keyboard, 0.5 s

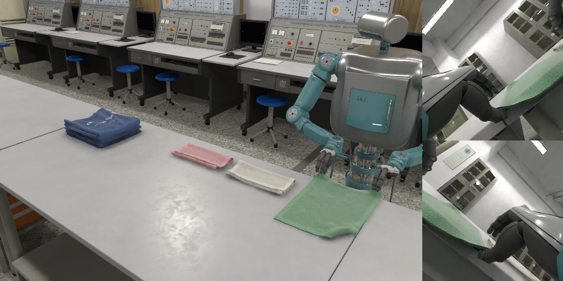R 459 762 1313, -45 62 -65, -35 -79 -51, 41, tips 15 9 124, 21 65 125, 4 67 125. L 635 763 1180, -50 61 -61, 39 79 47, 42, tips 15 -8 124, 21 -64 125, 4 -66 125. Base. Camera 1598, 0 42 91, 100 0 0

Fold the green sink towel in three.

R> d1 w2 x8 index 0 -7 0 middle 0 -6 0 L> d1 w2 x9 index 0 8 0 middle 0 8 0
